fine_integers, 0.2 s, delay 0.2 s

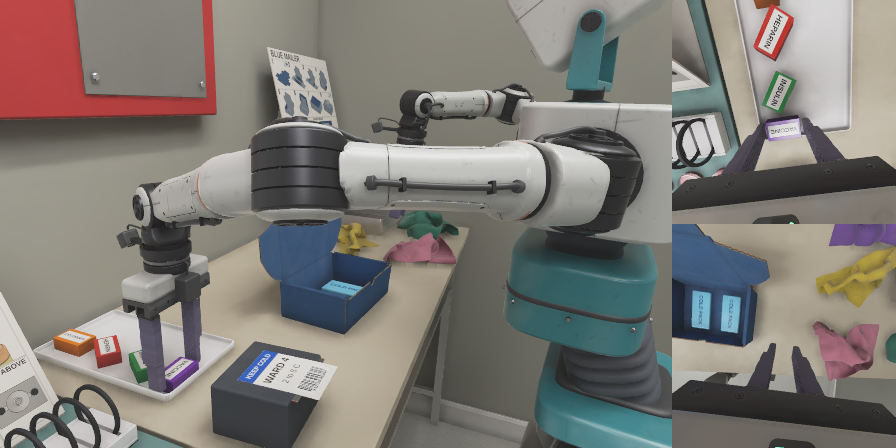R 447 -198 174, 10 1 -99, 6 -100 0, 30. L 546 400 27, 0 0 -100, 18 -98 0, 68. Base. Camera 33 784 429, 50 -83 -27, -85 -52 3
44748,-19819,17361,-31276,-985,-1649,3014,54637,39952,2727,-31286,-2815,49,6827,0,0,0

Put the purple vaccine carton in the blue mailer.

44736,-19814,17375,-31274,-984,-1649,3013,54622,39990,2820,-31285,-2772,70,5427,-13,-1,0
